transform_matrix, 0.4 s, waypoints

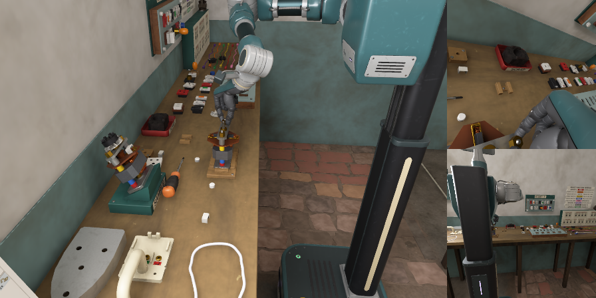R 431 7 935, 0 1 -100, 69 -72 -1, 3, tips 15 33 124, 16 58 125, 7 44 69, -10 40 61, -21 40 55. Base. Camera 347 924 1375, 8 -86 -51, -100 -10 0
matrix: 0.720 0.694 0.000 0.431 0.694 -0.720 0.012 0.007 0.009 -0.009 -1.000 0.935; gripper: 0.003; thumb: 0.015 0.033 0.124; index: 0.016 0.058 0.125; middle: 0.007 0.044 0.069; ring: -0.010 0.040 0.061; little: -0.021 0.040 0.055
base: 0.000 0.000 0.000

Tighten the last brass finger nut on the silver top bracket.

matrix: 0.897 0.442 0.002 0.432 0.442 -0.897 -0.002 0.005 0.001 0.002 -1.000 0.935; gripper: 0.006; thumb: 0.015 0.032 0.124; index: 0.016 0.061 0.125; middle: 0.007 0.044 0.071; ring: -0.010 0.040 0.062; little: -0.021 0.040 0.056
